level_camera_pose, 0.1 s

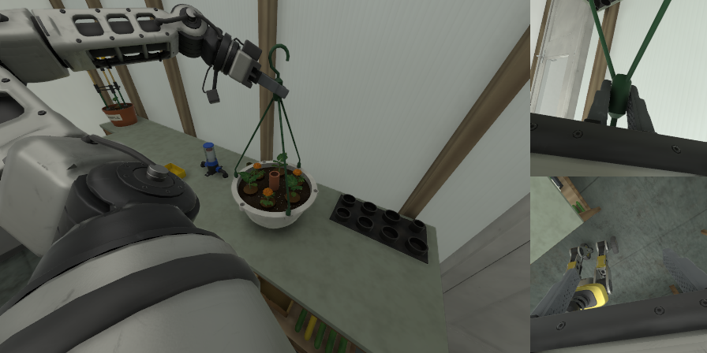R 434 8 -168, 0 100 0, 57 0 -82, 110. L 37 96 450, 86 50 12, -14 0 99, 21. Base. Head 55 38. Camera 1325, 0 62 79, 100 0 0
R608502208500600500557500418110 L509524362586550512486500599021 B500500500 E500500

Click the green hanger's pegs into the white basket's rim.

R609502208 L510527362586550512486500599000
